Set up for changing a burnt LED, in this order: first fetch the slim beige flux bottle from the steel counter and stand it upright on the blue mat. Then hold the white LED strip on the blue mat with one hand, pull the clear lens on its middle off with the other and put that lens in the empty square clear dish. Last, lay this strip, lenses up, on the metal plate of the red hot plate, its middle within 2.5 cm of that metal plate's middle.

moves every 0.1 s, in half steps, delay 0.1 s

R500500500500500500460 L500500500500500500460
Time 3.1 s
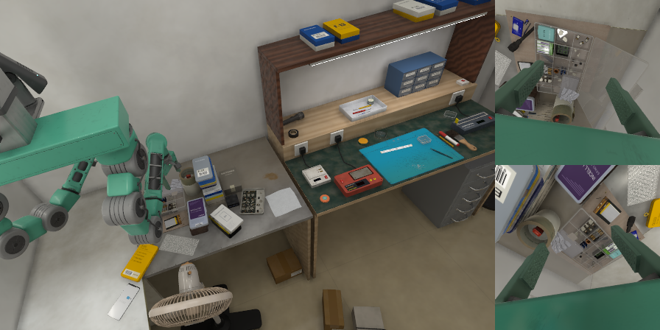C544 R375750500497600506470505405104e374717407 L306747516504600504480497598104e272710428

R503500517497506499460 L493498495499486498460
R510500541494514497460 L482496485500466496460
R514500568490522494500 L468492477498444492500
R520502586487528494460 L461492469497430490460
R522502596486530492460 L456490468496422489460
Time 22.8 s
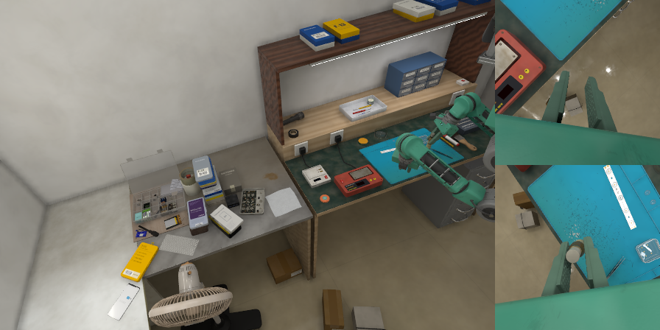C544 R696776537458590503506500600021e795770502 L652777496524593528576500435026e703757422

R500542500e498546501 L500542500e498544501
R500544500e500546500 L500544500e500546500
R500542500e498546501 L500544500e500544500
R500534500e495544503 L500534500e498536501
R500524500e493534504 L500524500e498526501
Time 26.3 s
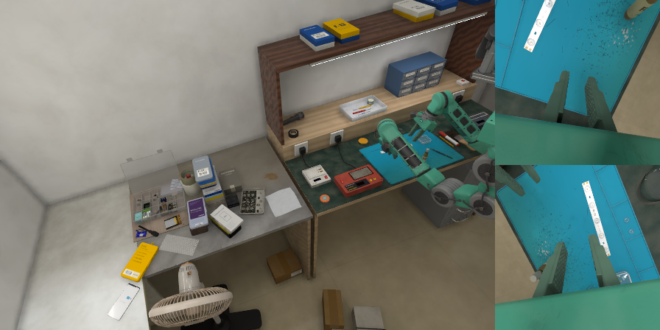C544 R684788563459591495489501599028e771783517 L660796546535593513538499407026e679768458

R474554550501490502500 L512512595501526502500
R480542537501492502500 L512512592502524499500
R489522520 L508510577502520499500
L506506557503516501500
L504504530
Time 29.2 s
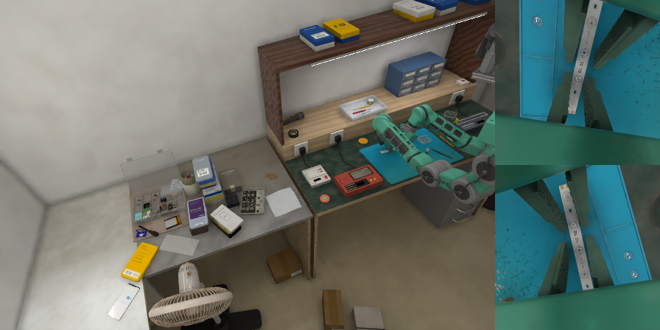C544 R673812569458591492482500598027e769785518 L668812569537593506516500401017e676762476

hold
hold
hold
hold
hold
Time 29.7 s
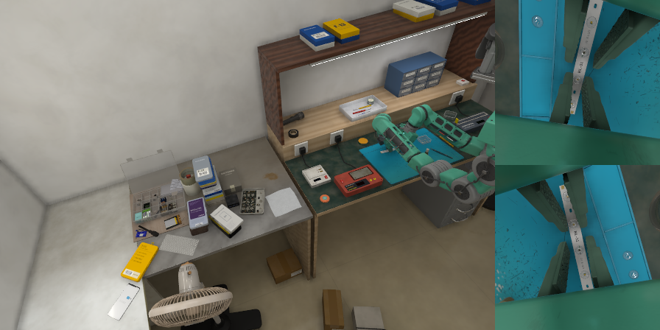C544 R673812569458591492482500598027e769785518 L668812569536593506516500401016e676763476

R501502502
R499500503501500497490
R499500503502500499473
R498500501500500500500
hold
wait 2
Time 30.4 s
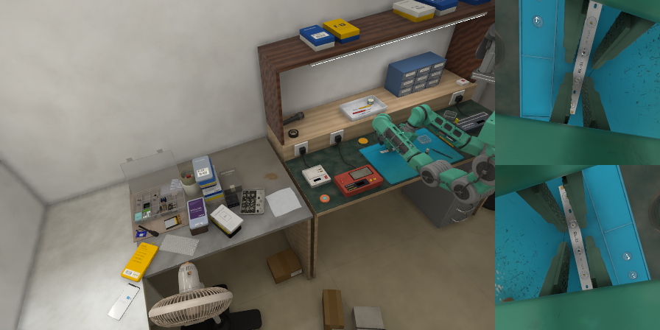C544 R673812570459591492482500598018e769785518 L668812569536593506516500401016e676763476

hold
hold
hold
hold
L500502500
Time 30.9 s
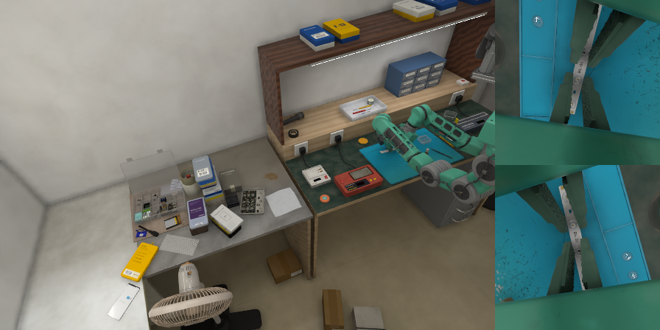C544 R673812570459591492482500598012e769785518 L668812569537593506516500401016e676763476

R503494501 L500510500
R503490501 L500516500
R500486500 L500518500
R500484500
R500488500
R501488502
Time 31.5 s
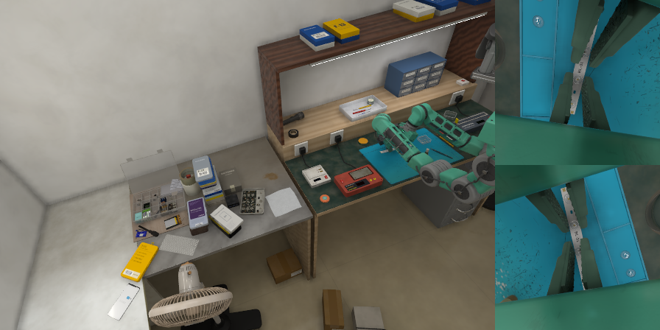C544 R673809570459591492482500598012e768785519 L668812569537593506516500401016e676762476

hold
hold
hold
R508474502 L502512499
R518450508500502500500 L502506499
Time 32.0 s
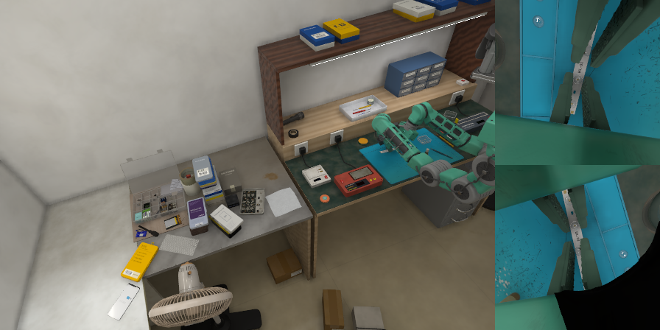C544 R673808570459591492482500598012e768785519 L668812569537593506516500401016e676762476

R545446525500504500500 L502504499
R569462538500504500500
R586480547500504500500
R593494552500506500500
R594502554499506498500
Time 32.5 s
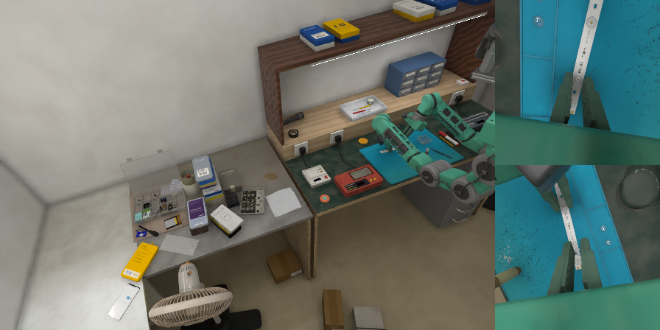C544 R689798578458590494486500599012e772784519 L668812569537593506516500401016e676763476

R594504554499506498500
R592500555502506499500 L502504499500500500500
R594500554502506499500
R594502554499506498500
R593502552499506498500
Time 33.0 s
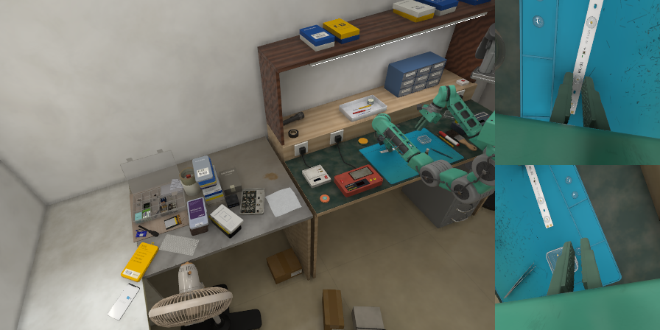C544 R713798592458591496491500600012e777784519 L668812569537593506516500401016e676763476

R594502554502506499500
R594502554502506499500
R594502554500506500500
R592500555500506500500
R594502554
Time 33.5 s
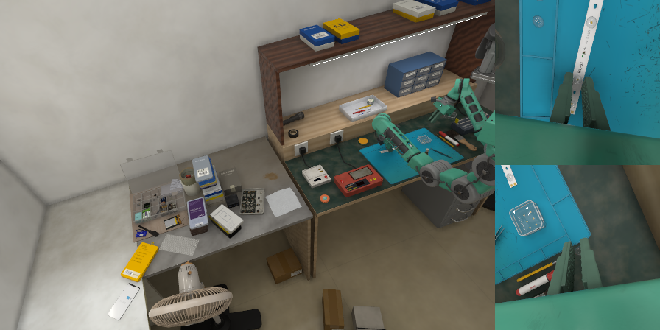C544 R738798606457590499496500600012e779782524 L668812569537593506516500401016e676763476

R591502553501506497500
R594502554
R593500552500506500500
R593500552500506500500
R588500551502506499500
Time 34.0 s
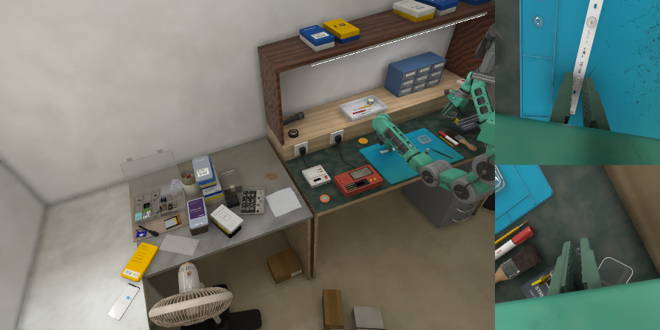C544 R763798620457590500501500600012e784777534 L668812569537593506516500401016e676763476

R574500543502506499500
R558500531
R531500517
hold
hold
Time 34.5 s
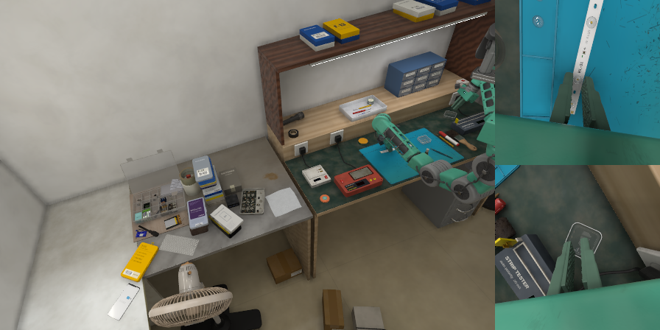C544 R778798628457590502504500600012e788775540 L668812569537593506516500401016e676763476

hold
hold
R495524503
R491546505
R491552505
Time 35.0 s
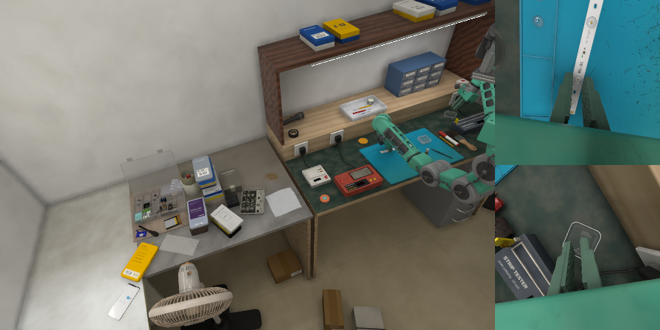C544 R777801629458591502504500600012e787777540 L668812569537593506516500401016e676763476

R493544504
R495538503
R496532500500502500510
R497520499500502500507
hold
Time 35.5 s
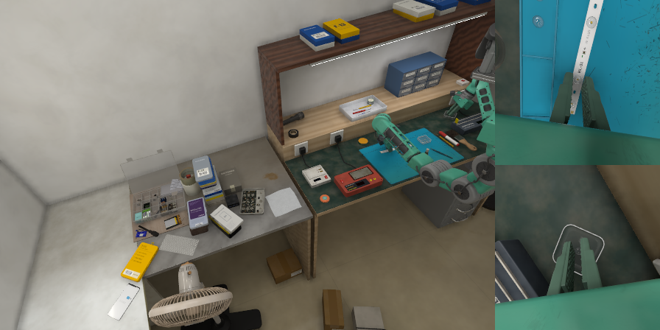C544 R775811629457590502505500600012e786779538 L668812569537593506516500401016e676763476

hold
hold
hold
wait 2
R506480499 L497478495
R511458498 L488452488
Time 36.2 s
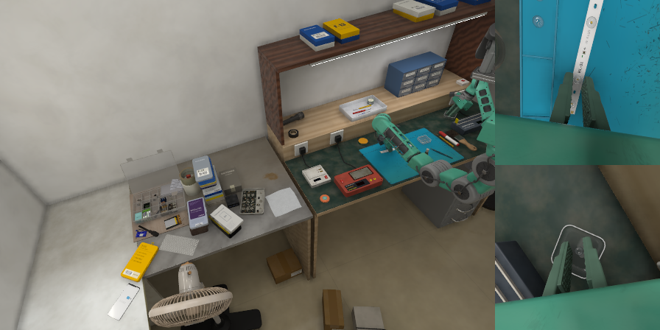C544 R775812629457590502505500600019e786779538 L668812569537593506516500401016e676762476

R520438498 L468434477
R525430492 L447438461500498500500
R533430485 L429456446500496500500
R537436481 L421478437500496500500
R531448482 L419490434497496499500
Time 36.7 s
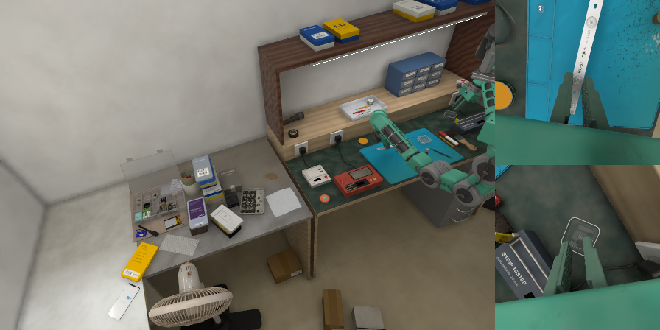C544 R781795627457590503505499600019e789770539 L656799559536593508518501402016e672760470

R522458487 L418490435498494501500
R511476496 L417490437
L416492436500496500500
L418492435500496500500
L418490435498494501500
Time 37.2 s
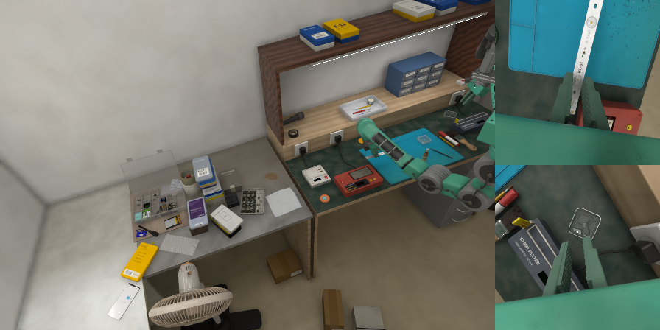C544 R786788625457590502505500600019e789763537 L634796543536593509523501403016e667758463

R500498500 L416490436
L416490436498496501500
R500500500 L419490436500494500500
L422492439
L435494448500496500500
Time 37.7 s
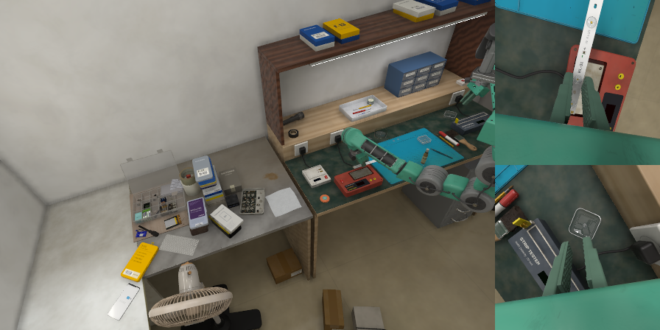C544 R786788625457590502505500600019e789763537 L612794526536593511527500404016e659752458

L450494462
L472496479
hold
hold
hold
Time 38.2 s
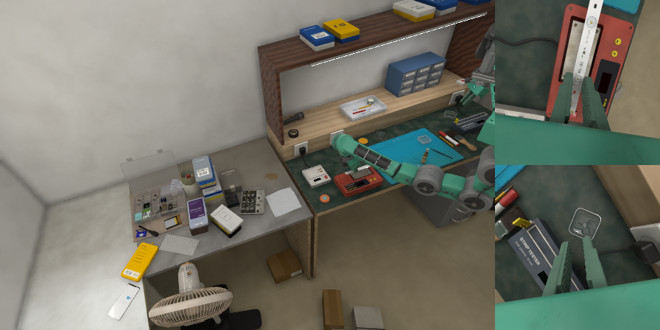C544 R786788625458590502505500600019e789763537 L603793519535593511528500404016e656750457

hold
L502518499
L503536501498498501500e505516497
L504540500e505514497
L503532501
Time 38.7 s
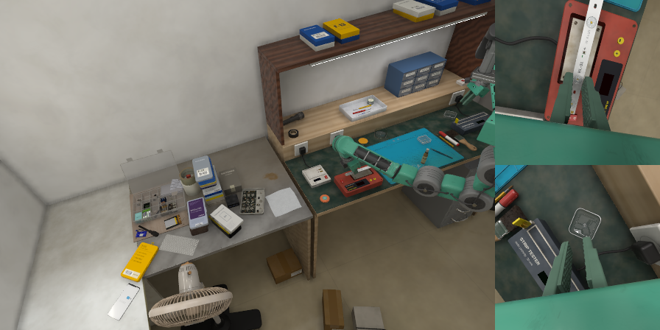C544 R786788625458591502505500600019e789763537 L604797519535593510529500404016e657752457

L500526500
L500520500
L500512500
hold
hold
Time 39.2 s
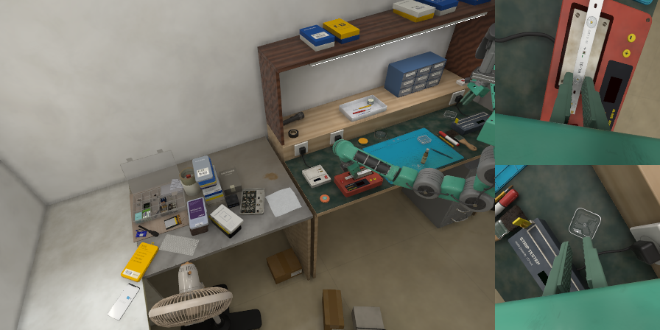C544 R786788625458591502505500600019e789763537 L604802519535593511529500404016e657754457

L502504499500500500512
hold
hold
hold
hold
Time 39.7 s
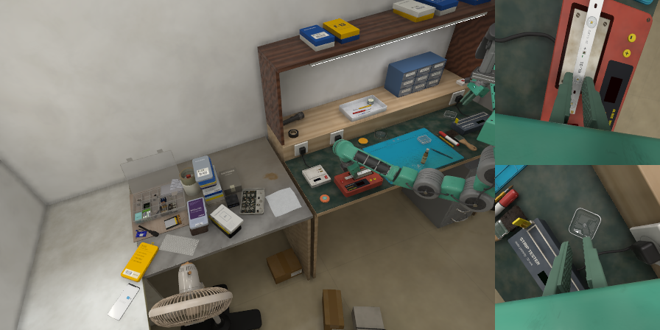C544 R786788625457590502505500600019e789763537 L604802520535593511529500404022e657754457

L504506495499500498500
L504504495
L500484496
L492458498499500503500
L474434506497500511500
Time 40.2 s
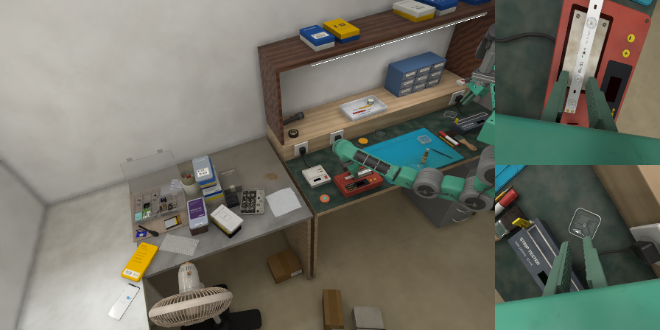C544 R786788625458591502505500600019e789763537 L604800519535593510529500404028e657752457

L459428513492500518500
Re500502500 L457438514493500520500e488450519
L465454511494500517500
L481476504497502511500
hold
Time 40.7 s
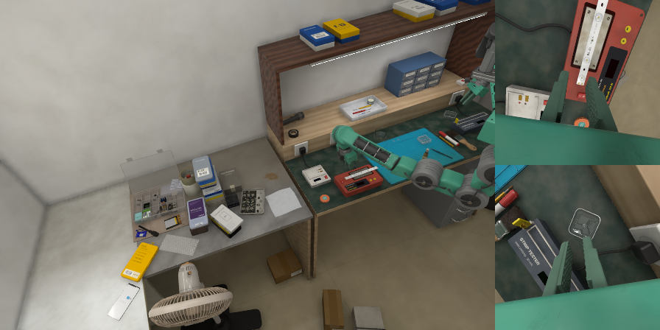C544 R786788625458591502505500600019e789763537 L595785522521598506529500404028e654742461

L499500498500500500500
L500500500
hold
hold
hold
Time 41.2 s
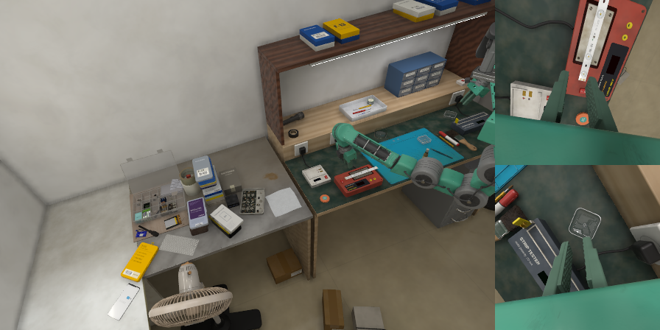C544 R786788625458590502505500600019e789763537 L594784522521598506529500404028e654742461

hold
hold
hold
hold
hold
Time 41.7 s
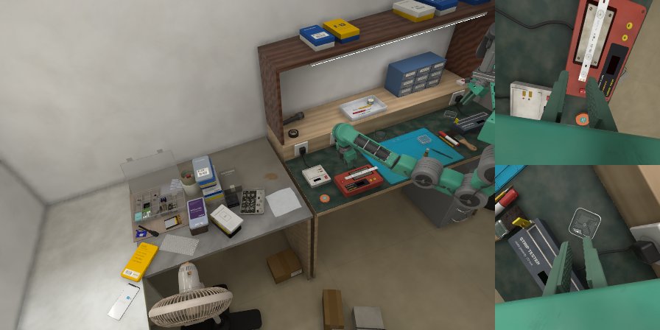C544 R786788625458591502505500600019e789763537 L594784522521598506529500404028e654742461

done
